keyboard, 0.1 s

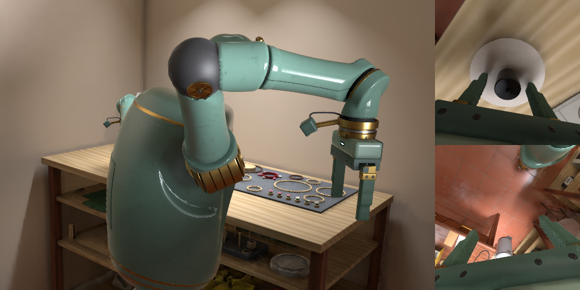R 250 287 857, 0 100 0, -13 0 99, 110. L -343 511 1982, 0 100 0, 9 0 100, 70. Base. Camera 565, 1 22 98, 100 -5 0

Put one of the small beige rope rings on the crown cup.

L> r8
